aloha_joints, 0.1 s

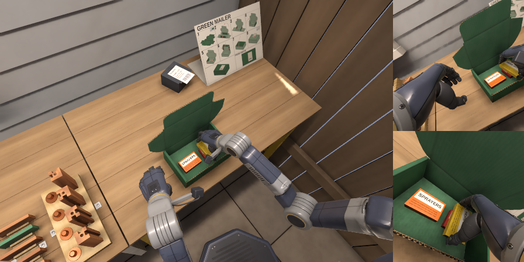R joints -34 32 10 72 -13 -67 12, 566 35 40, 0 0 -100, 97 23 0, 91, tips 15 -6 124, 21 100 126, 4 100 125, -12 100 122, -28 98 105. L joints 66 18 -48 125 29 -87 11, 453 257 185, 20 -23 -95, -97 -15 -17, 39, tips 15 -20 124, 21 -74 125, 4 -74 125, -12 -75 122, -27 -77 109. Torso joints 622. Base. Camera 228 298 896, 44 -26 -86, -40 -91 7
[1.153, 0.322, -0.844, 2.173, 0.506, -1.518, 0.193, 0.41, 0.015, -0.020, 0.124, 0.021, -0.074, 0.125, 0.004, -0.074, 0.125, -0.012, -0.075, 0.122, -0.027, -0.077, 0.109, -0.602, 0.563, 0.169, 1.255, -0.224, -1.178, 0.211, 0.95, 0.015, -0.006, 0.124, 0.021, 0.100, 0.126, 0.004, 0.100, 0.125, -0.012, 0.100, 0.122, -0.028, 0.098, 0.105, 0.622, 0.000, 0.000, 0.000]

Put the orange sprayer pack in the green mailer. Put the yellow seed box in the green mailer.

[1.153, 0.322, -0.844, 2.173, 0.506, -1.518, 0.193, 0.40, 0.015, -0.020, 0.124, 0.021, -0.075, 0.125, 0.004, -0.074, 0.125, -0.012, -0.075, 0.122, -0.027, -0.077, 0.109, -0.602, 0.562, 0.169, 1.257, -0.224, -1.178, 0.212, 0.80, 0.014, 0.004, 0.126, 0.021, 0.094, 0.128, 0.003, 0.097, 0.125, -0.012, 0.098, 0.123, -0.028, 0.098, 0.105, 0.622, 0.000, 0.000, 0.000]
